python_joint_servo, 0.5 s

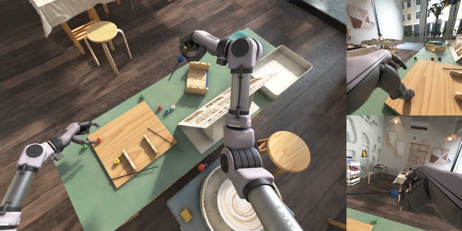R joints 45 -5 82 50 -77 -14, 682 -35 353, 7 66 -75, 75 46 48, 0, tips 15 39 109, 21 51 110, 5 44 68, -12 41 59, -27 39 54. L joints -6 43 93 99 -40 -26, 476 363 79, 18 -62 -76, -95 10 -30, 39, tips 15 -9 125, 24 -83 126, 5 -43 74, -11 -40 66, -27 -38 59. Torso joints 555. Base. Head 0 65. Camera 221 0 806, 43 0 -90, 0 -100 0
right.servo_j([0.791, -0.092, 1.435, 0.874, -1.342, -0.242])
right.gripper.move(0.000)
right.move_thumb(0.015, 0.039, 0.109)
right.move_index(0.021, 0.051, 0.110)
right.move_middle(0.005, 0.044, 0.068)
right.move_ring(-0.012, 0.041, 0.059)
right.move_little(-0.027, 0.039, 0.054)
left.servo_j([-0.112, 0.757, 1.616, 1.723, -0.704, -0.451])
left.gripper.move(0.039)
left.move_thumb(0.015, -0.009, 0.125)
left.move_index(0.024, -0.083, 0.126)
left.move_middle(0.005, -0.043, 0.074)
left.move_ring(-0.011, -0.040, 0.066)
left.move_little(-0.027, -0.038, 0.059)
torso.move(0.555)
base.move(0.000, 0.000, 0.000)
head.move(0.000, 1.128)

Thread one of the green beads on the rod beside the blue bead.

right.move_thumb(0.017, 0.044, 0.106)
right.move_index(0.021, 0.048, 0.108)
right.move_ring(-0.012, 0.041, 0.060)
left.servo_j([-0.327, 0.977, 1.780, 1.317, -0.612, 0.188])
left.move_ring(-0.012, -0.041, 0.065)
